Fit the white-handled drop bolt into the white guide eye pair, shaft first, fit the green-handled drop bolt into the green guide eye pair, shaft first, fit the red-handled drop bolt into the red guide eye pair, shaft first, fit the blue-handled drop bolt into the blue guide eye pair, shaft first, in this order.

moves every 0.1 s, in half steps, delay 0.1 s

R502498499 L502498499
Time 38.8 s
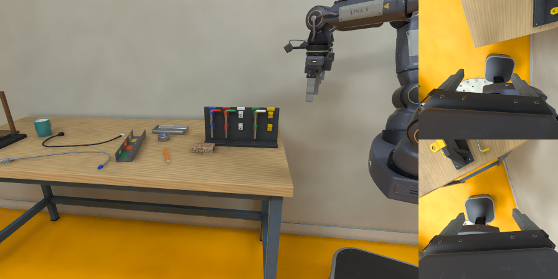C521 R622548553500600500547500588110e700482549 L582547465500600500547500588110e637481410

B503499496
B512498484
B525496469
B537494454
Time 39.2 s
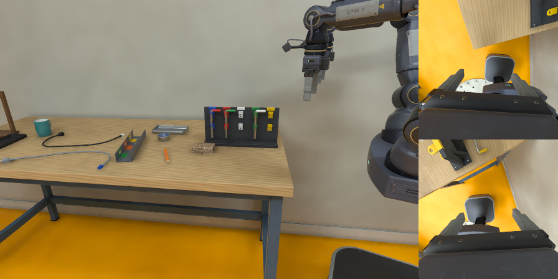C521 R623548556500600500549500587110e700482550 L580546470500600500549500587110e634481412

B547491442
R499502504 B553489434
B558488428
B558488427
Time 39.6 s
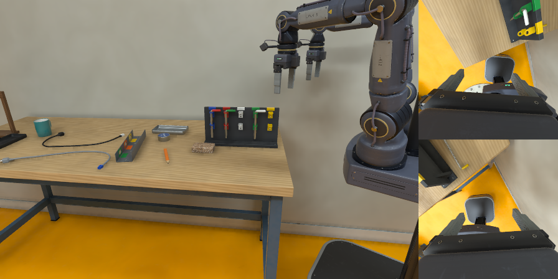C521 R623548581500600500564500577110e699482560 L566547503500600500564500577110e612481434

B557488427
B552489434
L505498497 B544491444
B533493458
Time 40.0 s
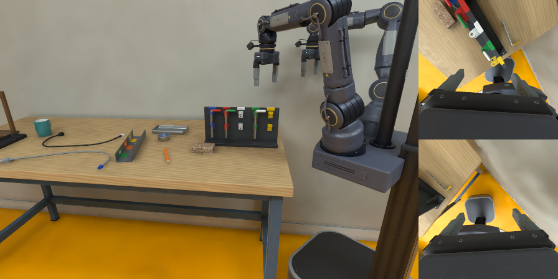C521 R630548609500600500578500563110e700482573 L558547544500600500578500563110e589481468

B523496471
B510498487
hold
hold
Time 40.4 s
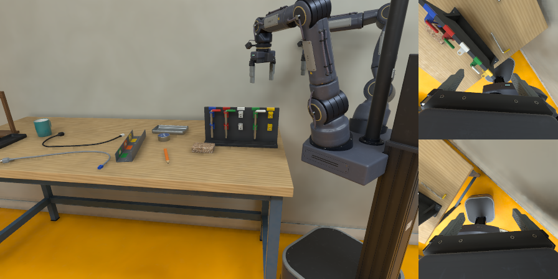C521 R634548618500600500582500557110e702482578 L558547558500600500582500557110e582481483

hold
hold
hold
hold
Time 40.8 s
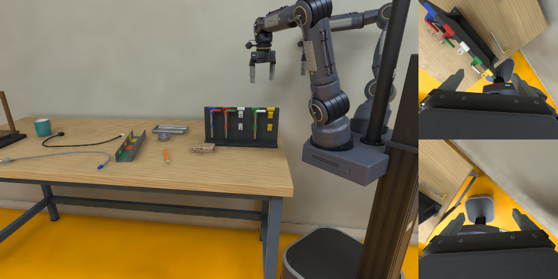C521 R634548617500600500582500557110e702482578 L558547558500600500582500557110e582481483

hold
L499510483503492497460
L495522469507482496460
L495524463512474493460
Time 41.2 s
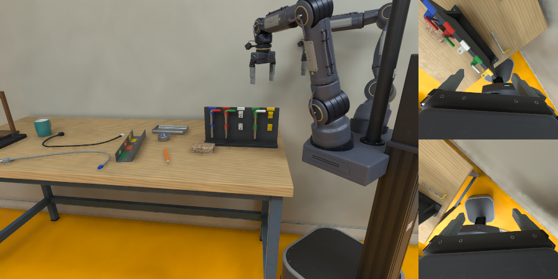C521 R634548617500600500582500557110e702482578 L558548556502600501579498561110e582481482

L497518470513470491460
L497518474513468491460
L497518476513468491460
L497518474515468492460
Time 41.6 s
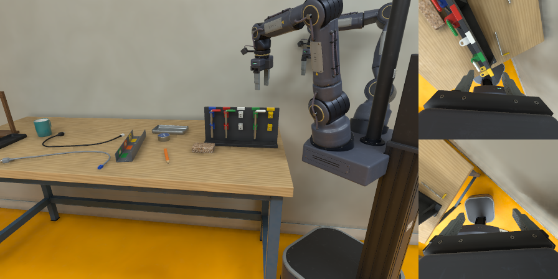C521 R634548617500600500582500557110e702482578 L557553550506599511564488576057e585481474

L497518476515468492471
L497520476515468492500
L496518478513470491500
L496518478513470491500
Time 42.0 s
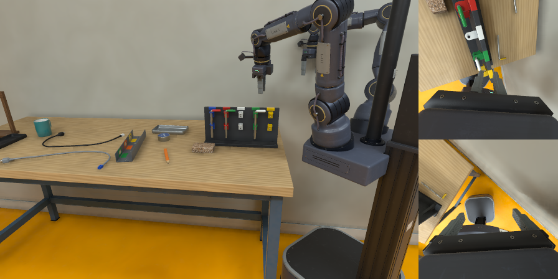C521 R634548617500600500582500557110e702482578 L556557545508597523544476586021e590482466

L495520475515468492500
L495526475513470491500
L495530475511474493500
L497530482507484496500
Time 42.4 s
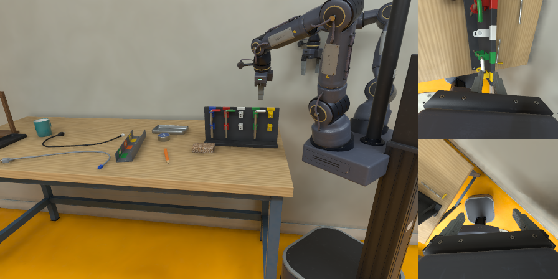C521 R634548617500600500582500557110e702482579 L554562540508594534522465591021e594483461

L500524492
L501514496
hold
L501498498500500500500
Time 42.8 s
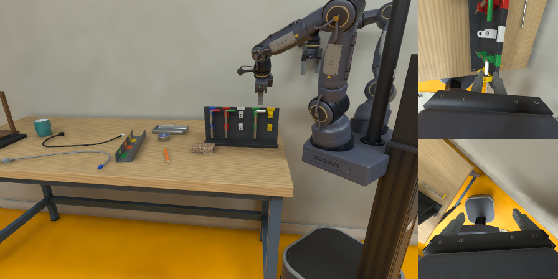C521 R634548617500600500582500557110e702482579 L554567539507593537518462591021e595483460

L502498499
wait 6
L502498499
hold
hold
L507524504500498500500
L514548510500496500500
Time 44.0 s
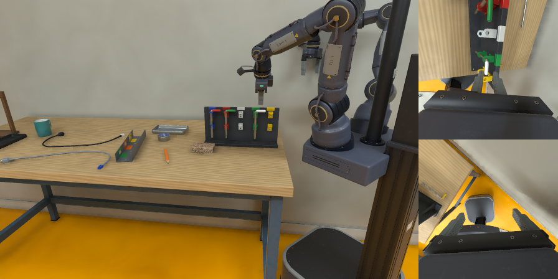C521 R634548617500600500582500557110e702482578 L554567539507593537517462591021e596483460

L512558514500496500500
L508550515
L505532510
L503514503
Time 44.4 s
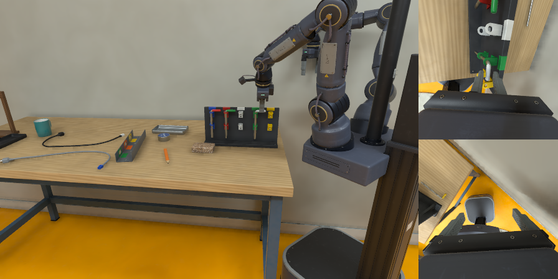C521 R634548617500600500582500557110e702482578 L556578542506593537515463591021e591482467

L502502501
hold
hold
L502498499500500500479
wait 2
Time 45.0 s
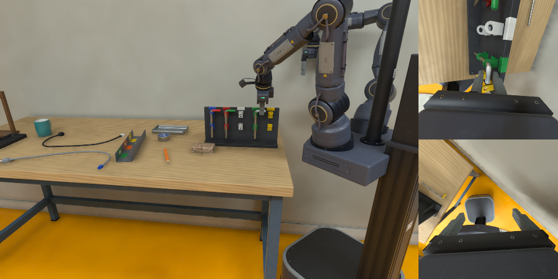C521 R634548617500600500582500557110e702482578 L556579543506593537515463591021e590482467

hold
hold
hold
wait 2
L501480498
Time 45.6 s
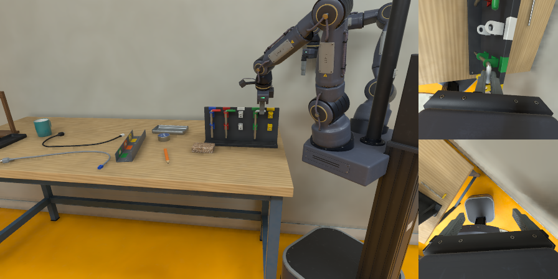C521 R634548617500600500582500557110e702482578 L556579543506593537515462591010e590482467

L501460498
L501438498
L502424499
L502408499
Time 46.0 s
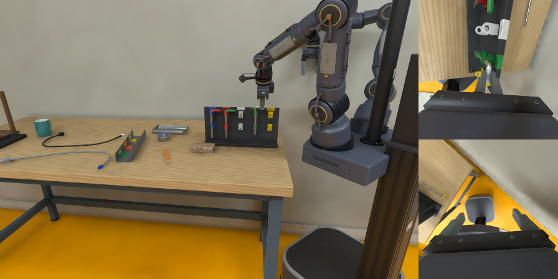C521 R634548617500600500582500557110e702482578 L556572542506593537515463591010e593483463

L502396499
L502396499
L501408498
L498428499
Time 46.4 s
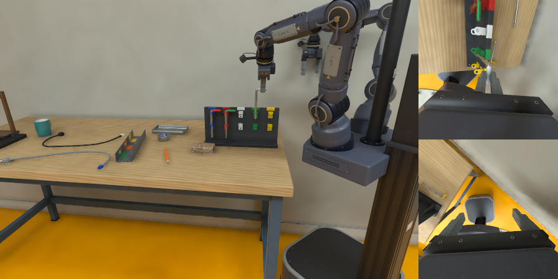C521 R634548617500600500582500557110e702482579 L557552542506593537515463591010e597484457

L491448502
L474470505
L454486507
L443500508
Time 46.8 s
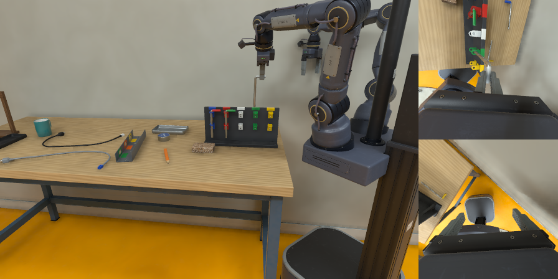C521 R634548617500600500582500557110e702482579 L554540543506593537515463591010e596484458

L441508509
L452510506
L467508505
L483504501
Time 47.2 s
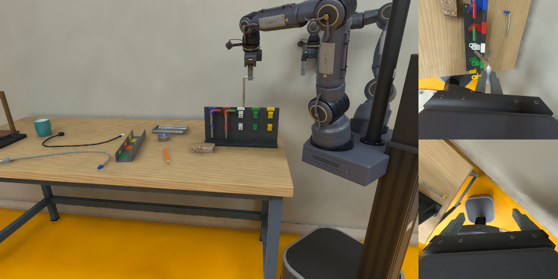C521 R634548617500600500582500557110e702482578 L542542545507593537515463591010e591482466

hold
hold
hold
hold
L502512499
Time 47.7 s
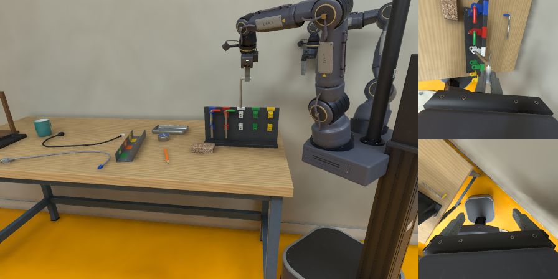C521 R634548617500600500582500557110e702482578 L540542545506593537515463591010e590482467

L503524497
L503522497
L503514497
L503512497
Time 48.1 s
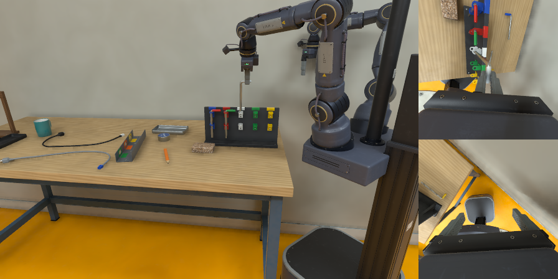C521 R634548617500600500582500557110e702482578 L540547545506593537515462591010e590482468

L501510498
hold
hold
hold
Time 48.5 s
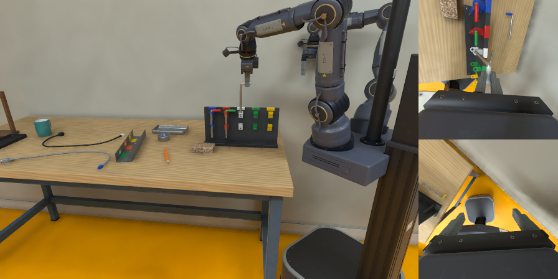C521 R634548617500600500582500557110e702482578 L540549545506593537515463591010e590482468

L502522499
L502546499
L502562499
L502564499
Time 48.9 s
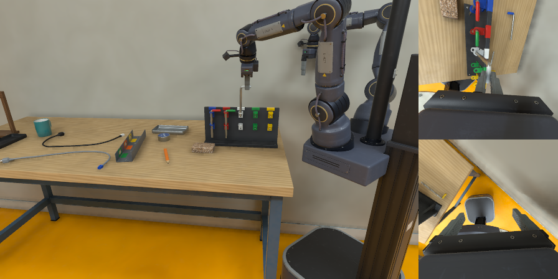C521 R634548617500600500582500557110e702482578 L540553545506593537515463591010e589482469

L502566499
L502566499
L502566499
L502562499
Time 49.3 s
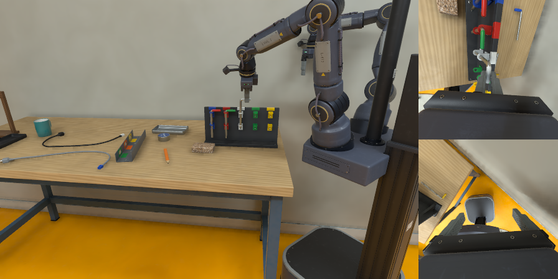C521 R634548617500600500582500557110e702482578 L540568545507593537515462591010e587481473

L503548497
L503534497
L502516499
hold
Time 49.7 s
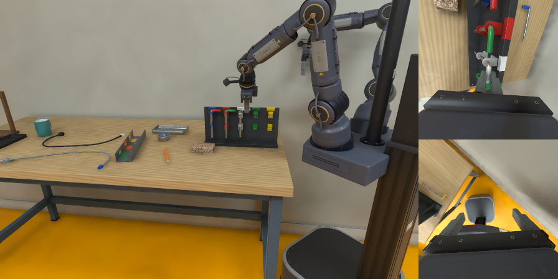C521 R634548617500600500582500557110e702482578 L540579545506593537515462591010e583481477

hold
L503498497
L503498497500500500511
hold
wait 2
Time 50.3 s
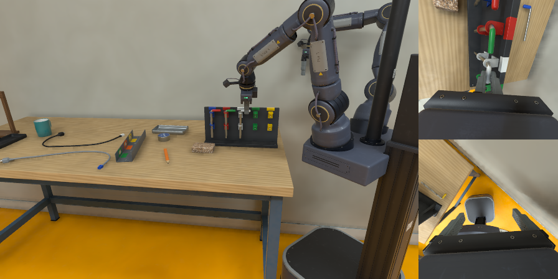C521 R634548617500600500582500557110e702482578 L540579545506593537515462591012e583481478

hold
hold
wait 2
L499476489
L493456483
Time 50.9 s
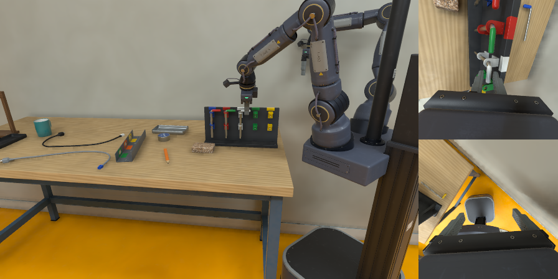C521 R634548617500600500582500557110e702482578 L540579545506593537515462591021e583481477

L466454488
L440470499
L431488506
L439498509
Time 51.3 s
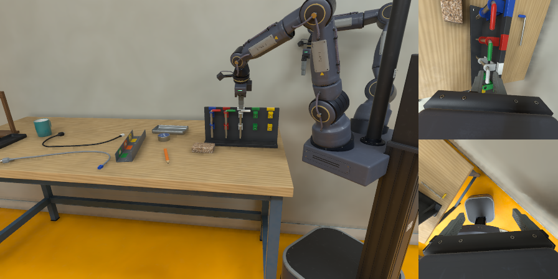C521 R634548617500600500582500557110e702482578 L531571543506593537515462591021e583481477

L456502508
L474500505
L487498500
L498498499
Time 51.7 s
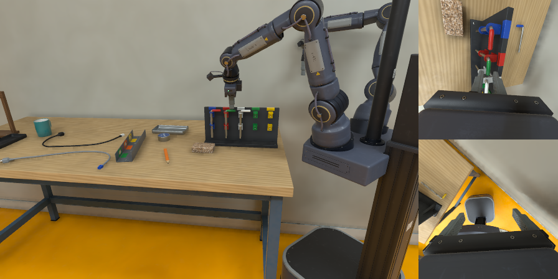C521 R634548617500600500582500557110e702482578 L523572545506593537515462591021e578482484

hold
hold
hold
L502514507500498500500
L502530513
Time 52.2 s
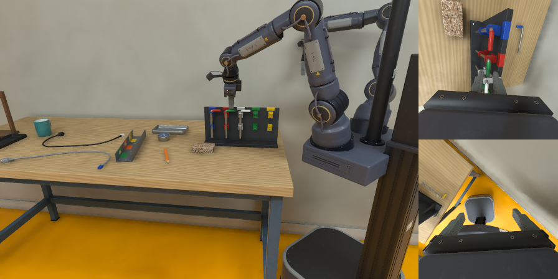C521 R634548617500600500582500557110e702482578 L522572545506593537515462591021e577482484

L504536514
L503530509
L505518506
L503508503
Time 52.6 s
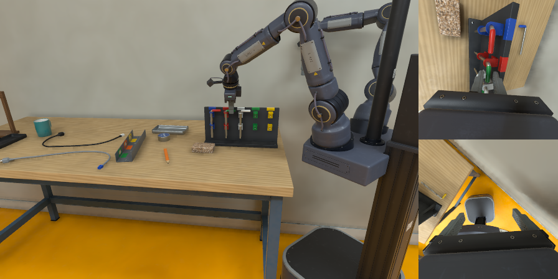C521 R634548617500600500582500557110e702482578 L523579548506593537514463592021e574483487

hold
hold
L502500499500500500479
hold
hold
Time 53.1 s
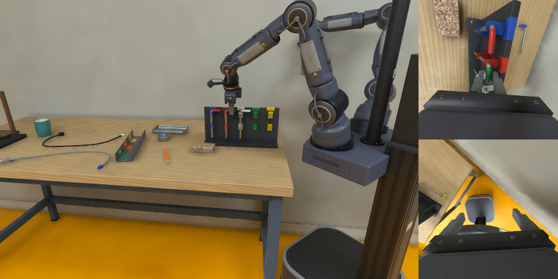C521 R634548617500600500582500557110e702482578 L523580548506593537514462592021e574484488

L501498498
hold
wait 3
L502480499
L502462499
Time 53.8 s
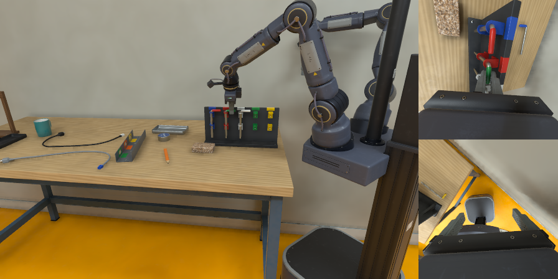C521 R634548617500600500582500557110e702482578 L523580548506593537515463592010e574484488

L502436499
L502422499
L502408501
L502396501
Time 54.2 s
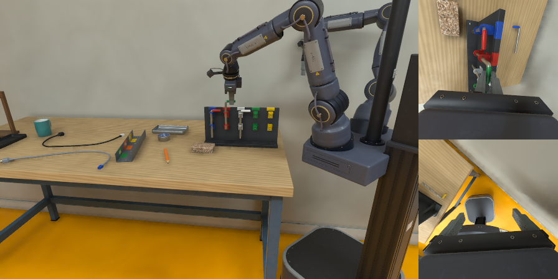C521 R634548617500600500582500557110e702482578 L523566548506593537514463592010e578482484

L502396499
L502406499
L505426497
L513448498
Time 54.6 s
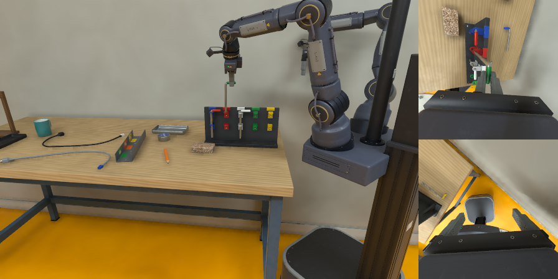C521 R634548617500600500582500557110e702482578 L523546548506593537514463592010e582481480

L537468495
L564484490
L586496484
L599500482
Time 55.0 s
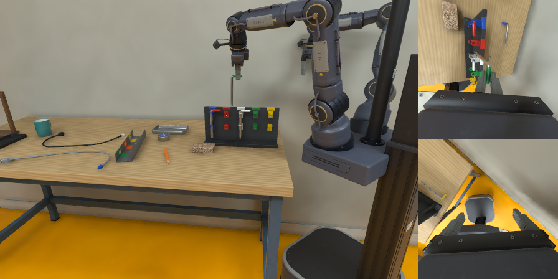C521 R634548617500600500582500557110e702482578 L532541547506593537514463592010e586481474

L601504483
L593508484
L571508488
L551506490
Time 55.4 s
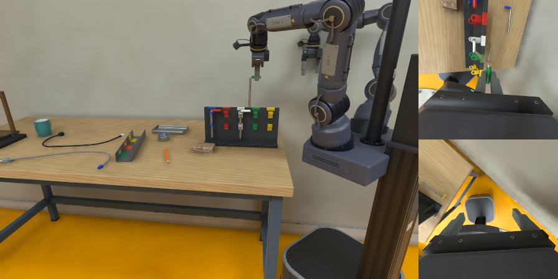C521 R634548617500600500582500557110e702482579 L553542543506593537514462592010e596484458

L527504494
hold
hold
hold
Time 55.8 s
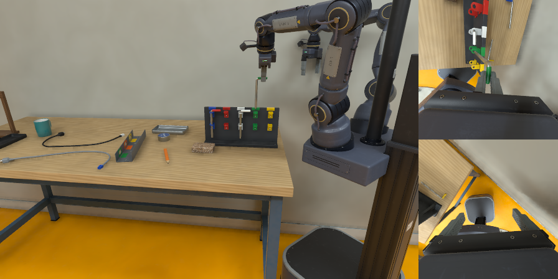C521 R634548617500600500582500557110e702482579 L557543543506593537514463592010e597485456

hold
L502510499
L502520499
L502522499
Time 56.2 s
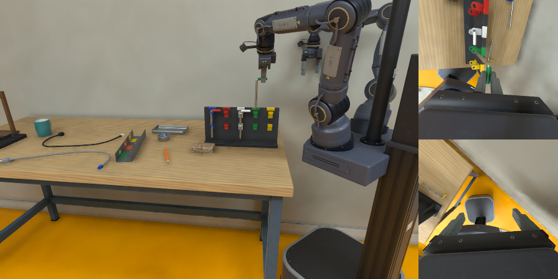C521 R634548617500600500582500557110e702482579 L557545543506593537514463592010e597485456

L501516498
L501512498
L502508499
L502504499
